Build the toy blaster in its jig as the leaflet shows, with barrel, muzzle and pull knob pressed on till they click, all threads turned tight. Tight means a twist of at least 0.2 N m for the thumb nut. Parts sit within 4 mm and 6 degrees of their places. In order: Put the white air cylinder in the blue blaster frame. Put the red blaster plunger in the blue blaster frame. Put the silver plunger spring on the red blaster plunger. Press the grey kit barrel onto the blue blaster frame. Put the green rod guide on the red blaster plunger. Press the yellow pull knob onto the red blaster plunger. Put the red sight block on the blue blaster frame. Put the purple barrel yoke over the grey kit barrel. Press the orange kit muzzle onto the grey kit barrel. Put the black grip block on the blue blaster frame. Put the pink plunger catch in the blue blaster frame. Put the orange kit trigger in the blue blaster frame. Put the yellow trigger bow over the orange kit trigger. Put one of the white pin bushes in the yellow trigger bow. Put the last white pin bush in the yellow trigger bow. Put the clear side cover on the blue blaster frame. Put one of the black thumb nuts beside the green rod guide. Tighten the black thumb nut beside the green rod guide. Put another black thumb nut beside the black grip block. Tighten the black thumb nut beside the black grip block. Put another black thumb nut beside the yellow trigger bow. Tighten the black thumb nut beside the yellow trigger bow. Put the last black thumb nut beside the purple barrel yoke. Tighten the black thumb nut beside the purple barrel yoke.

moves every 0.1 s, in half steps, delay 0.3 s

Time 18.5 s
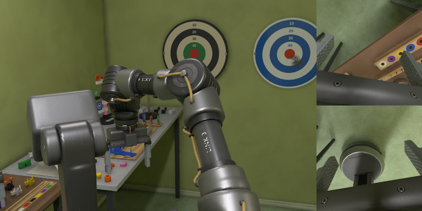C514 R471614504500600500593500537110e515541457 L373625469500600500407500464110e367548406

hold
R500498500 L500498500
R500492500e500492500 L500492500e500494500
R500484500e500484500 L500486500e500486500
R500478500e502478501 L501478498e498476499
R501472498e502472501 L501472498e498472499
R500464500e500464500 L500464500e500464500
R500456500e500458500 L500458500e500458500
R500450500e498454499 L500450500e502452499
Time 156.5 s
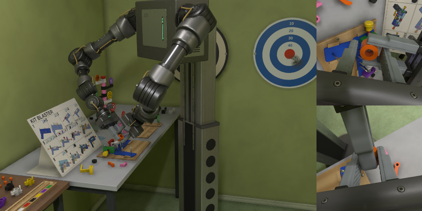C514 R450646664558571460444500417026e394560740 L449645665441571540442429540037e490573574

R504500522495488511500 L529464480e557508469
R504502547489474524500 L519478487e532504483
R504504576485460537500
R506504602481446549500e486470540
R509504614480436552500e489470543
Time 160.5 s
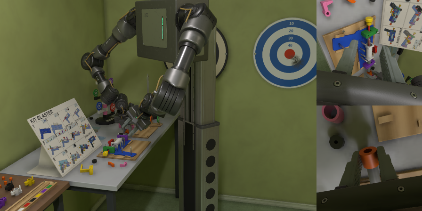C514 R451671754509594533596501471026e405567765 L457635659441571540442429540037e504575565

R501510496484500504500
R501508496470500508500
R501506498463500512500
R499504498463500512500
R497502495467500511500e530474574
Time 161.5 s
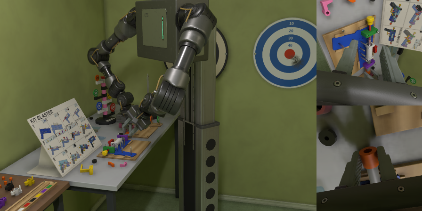C514 R451673752500600502596500471026e411560785 L457635659441571540442429540037e504575565

hold
R496500493498500499500
R495500484496500501500
R494498479
R494498479496500501500
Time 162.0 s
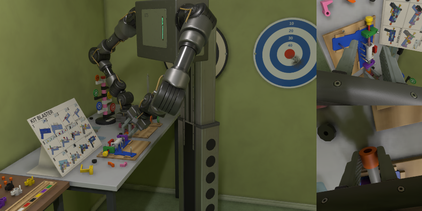C514 R450673751499600500596500471026e412560787 L457635659441571540442429540037e504575565

R492498472493500502500
R490498465
R490498465
R492498466
hold
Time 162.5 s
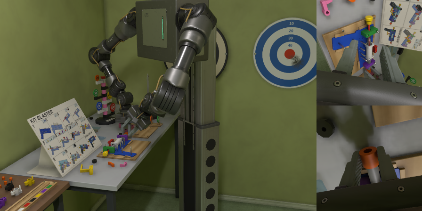C514 R449673749499600498596500471026e412560786 L457635660441571540442429540037e504575565

hold
R494498477496500501500
R497498489498500499500
R499498496500500500500
R501500502500500500500
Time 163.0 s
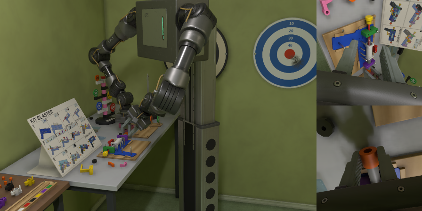C514 R449673749499600499596501471026e412560786 L457635660441571540442429540037e504575565

R504500507500500500500
R503500509
R503500509
hold
hold
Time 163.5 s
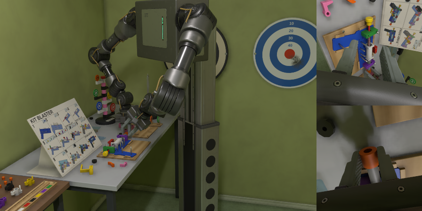C514 R449673750499600500596501471026e412560786 L457635659441571540442429540037e505575565

hold
R501500502
R500500500501500498510
R500500500501500498508
hold
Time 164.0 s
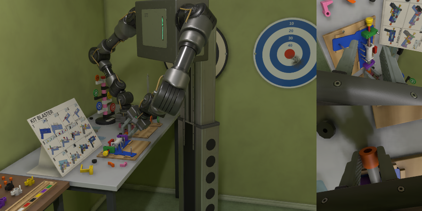C514 R449673750499600499596501471026e412560787 L457635659441571540442429540037e504575565

hold
R501498498
R501488498
R500476500
R500458500
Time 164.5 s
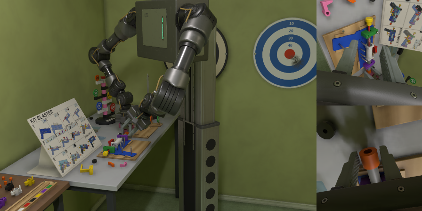C514 R450673750500600500596500471034e412560787 L457635659441571540442429540037e504575565

R500446500
R500450500
R500466500500502500540
R494484505501512502540
R484494510501526502540
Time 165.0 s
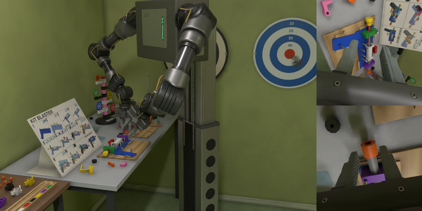C514 R449662750500600500596500471034e411554791 L457635659441571540442429540037e504575565

R469500518501550502540
R457500525499570502536
R451500529499584504500e500472519
R449498530500588506500
R447498530500588506500
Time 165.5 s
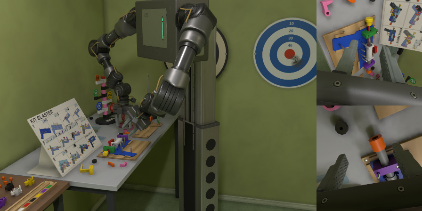C514 R444660753498600501581502442074e412549795 L457635659441571540442429540037e504575565

R447498530498588506500
R446500532498590508500
R449500530496588507500
R447500530496590507500
R446498532496590507500
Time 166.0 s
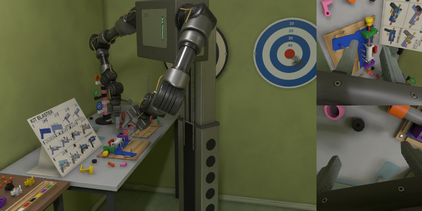C514 R432660760495600502524503403099e412543799 L457635659441571540442429540037e504575565

R447498530496588507500
R447498530493588508500
R449498530493588508500e498484506
R446498532493590508500
R444498531491590508500
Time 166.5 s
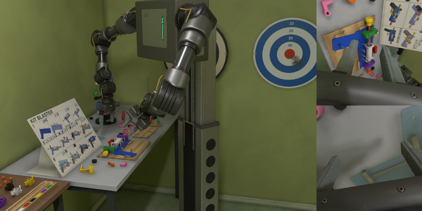C514 R418660768491599504448499415099e414539803 L457635659441571540442429540037e504575565

R447500530491590510500
R449500530491590510500
R449498530491588510500
R446498532488588511500
R446498532488588511500
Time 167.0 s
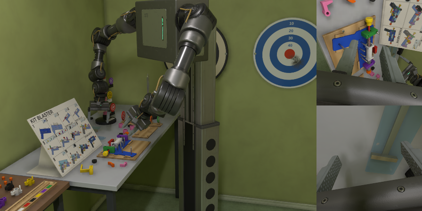C514 R404660776487599506403488479099e414535805 L457635659441571540442429540037e504575565

R449498530488588511500
R447498530488588511500
R447500530486588510500
R447498530486588512500e494500494
R446498532486588512500
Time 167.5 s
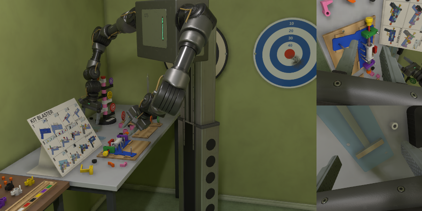C514 R389659785483598508423481561099e415535806 L457635659441571540442429540037e504575565

R446498532484588512500
R446500532483588514500
R447498530483586514500
R449502529483582514500
R454508526484574512500
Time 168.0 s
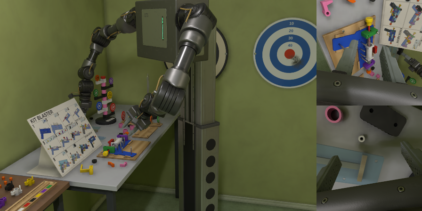C514 R376659793479597509490488599099e414536804 L457635659441571540442429540037e504575565

R472526517489550507500
R488536507495522503500
R498530501499506502500
hold
hold
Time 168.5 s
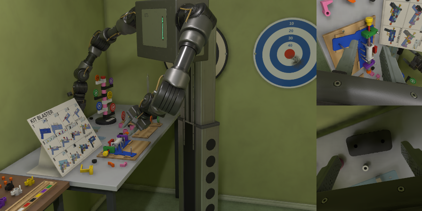C514 R367663798477597510541500591099e414540802 L457635659441571540442429540037e504575565

hold
hold
R493510502
R488522505500502500500
R488532505
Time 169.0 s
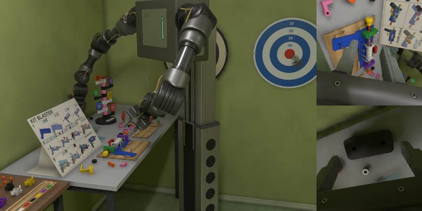C514 R366665798476597511542500591099e414544800 L457635659441571540442429540037e504575565

R491536503
R493532504
R495522503
R498510501
hold
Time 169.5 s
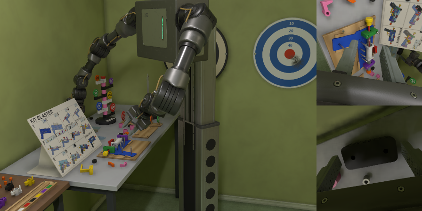C514 R364673799476597511543500590099e413552794 L457635659441571540442429540037e504575565

hold
R500500500500500500481
hold
hold
hold
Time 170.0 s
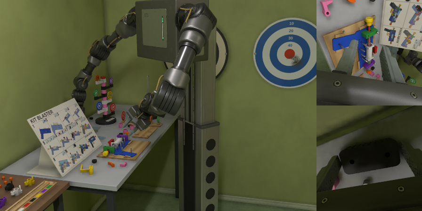C514 R363674799476597511543500590098e413553793 L457635659441571540442429540037e504575565

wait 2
R506468495500498500490e494464521 L510500488495500494500
R512440487501494498500 L523502473490500486500
R533440466501486498500 L539502455484500476500
R556464440499478496500 L550502444480500469500
R565480430499474496500 L555502435478500464500e405412490
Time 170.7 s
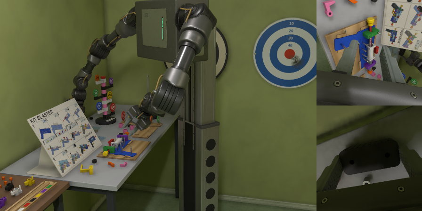C514 R364669798476597511541500591087e412547797 L459635657444574538439433542037e503573564

R563484429499472496500 L556502431476500463500e379402513
R560488435499474496500 L555504429474500463500e378408536
R565488432499472496500 L559504424472500460500e398424546
R579484420499468496500 L568502414468500455500e420442544
R592482405499464496500 L571498413467500457500e440454538
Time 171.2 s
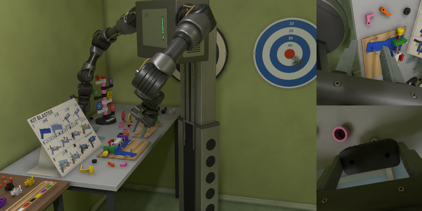C514 R379662782478597506520499598087e414539803 L473636642468592523424461552037e483553562

R597478396499460496500 L555496431473500465500
R595480395499460496500 L532498456484500478500
R594482397497460497500 L515500479491500489500
R592484396496460499500
R590486396498460499500e490546465
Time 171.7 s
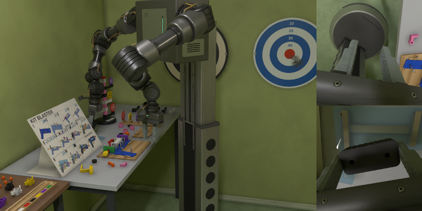C514 R402657758481598499488499599087e415540803 L487636625498600502417497556037e470543569

R587488393498460499500e485554454
R584488388498458499500
R581492387498458499500
R577496385498458501500
R574498382497458503500e490580401
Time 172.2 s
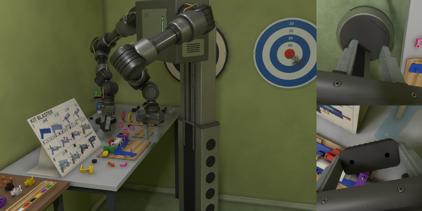C514 R425654731483598490454501589087e413553793 L487635624500600500417500556037e469543570

R574500380497456503500e490578382
R575500378497456503500e498578368
R575500378497458503500e512576359
R566506393496462505500e524562373
R546522426499474504500e514536419
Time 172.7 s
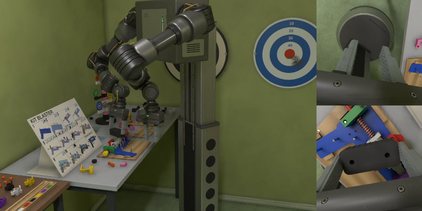C514 R444653701486597482424501565087e411573767 L487635624500600500417500556037e469542570

R523534465499488502500
R507524490
R500508500498498499500
hold
hold
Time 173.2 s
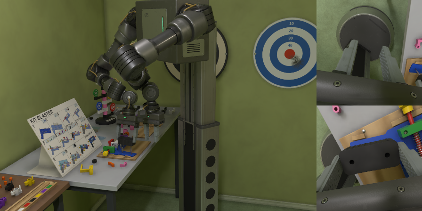C514 R454658684487597478413500548087e414581748 L487636624500600500417500556037e469543570

hold
R500504500500502500500
R498510501
R498514501498502501500
R498512499
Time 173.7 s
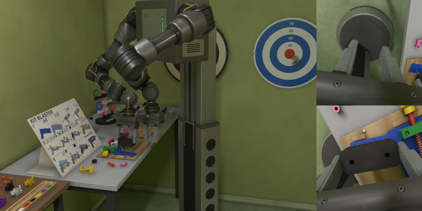C514 R454658684488597477412500548087e413581749 L487636624500600500417500556037e469543570

R500508500
hold
hold
hold
R500506500
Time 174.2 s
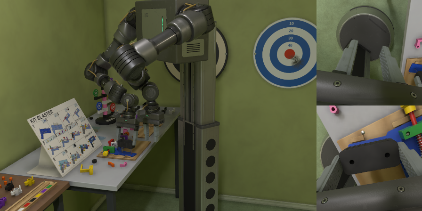C514 R454661685487596477413500549087e412580748 L487636624500600500417500556037e469543570

R500514500
R500520500
R500524500
R500528500
R500530500e501502484
R500526500e500502485
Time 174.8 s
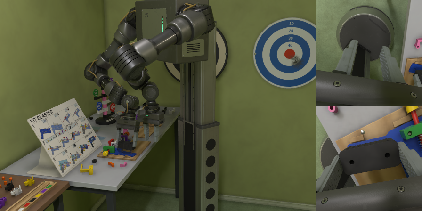C514 R454664685487596477413500549087e412580747 L487636624500600500417500556037e469543570

R500520500e501502490
hold
R500504500
hold
hold
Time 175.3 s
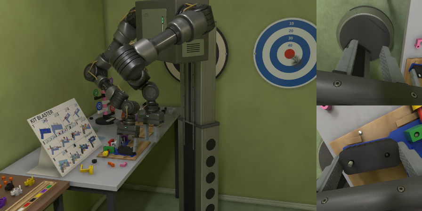C514 R454670684487596477413500549087e412580744 L487635624500600500417500556037e469542570

R500502500 L500500500
R500500500500500500510
R500500500500500500507
hold
hold
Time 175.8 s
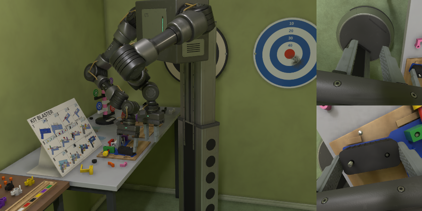C514 R454670685487596477413500549087e412580745 L487636624500600500417500556037e469543570

R500494500 L501500498
R500478500 L507500490
R500460500 L515500477
R502452501 L529500454501500498500e561512437
R502450499500500500460 L539502434e591514413
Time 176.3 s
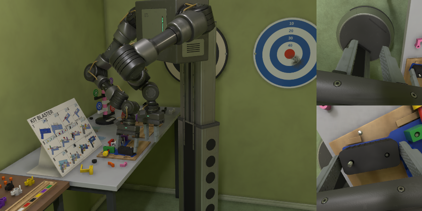C514 R454670685487596477413500549094e412580745 L487636624500600500417500556037e469543570

R503456490504498499460 L545502428e598504411
R503464484507494498460e534532483 L542502431e597496423
R502470480509492499460e533534447 L531500447e586498438
R503472470509492497500e505514401 L518500468e562500462
R501472463512490495500e456466349 L509500484e538502478
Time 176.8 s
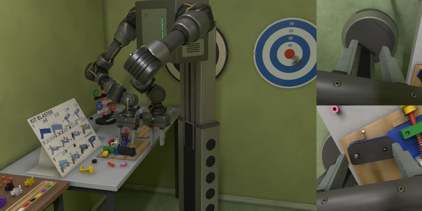C514 R454658683488597478412500548058e415583748 L496636610500600500417500556037e490544551

R496476465516490496500e438434341 L506500487e527504485
R493498454520486498500e456434357 L505500489e518502489
R500526431523482494500e482444367 L504500495
R502546419521480492500e502454377
R501552423517482491500e520474406
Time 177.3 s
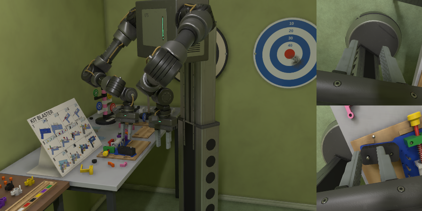C514 R454651676493599486408499540026e409575717 L500636603500600500417500556037e501544544

R500552446512488493500
R499546475
R501532496
hold
R499502502
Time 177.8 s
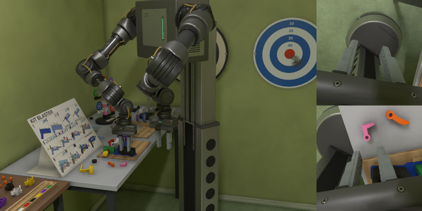C514 R455661659499600500404499527026e412570697 L500636603500600500417500556037e501544544

hold
hold
R500500500
R500504500
R502516501
